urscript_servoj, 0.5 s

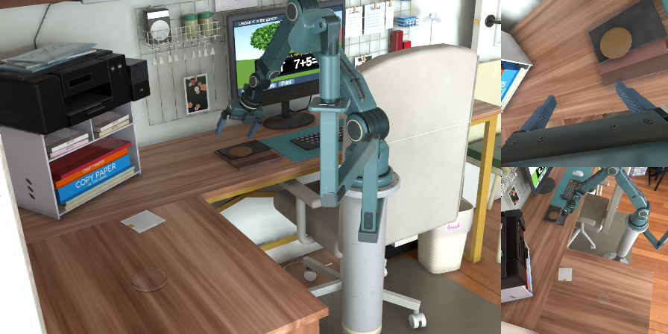R joints 41 40 105 -12 7 16, 463 -324 145, 48 -14 -87, -72 -63 -29, 110. Camera -127 1461 851, 26 -88 -41, -96 -27 -5
servoj([0.7126, 0.6999, 1.8279, -0.2086, 0.1275, 0.2855])
rq_move(0)

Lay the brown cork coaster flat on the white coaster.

servoj([0.7368, 0.9615, 1.4501, 0.0009, 0.2618, 0.0253])
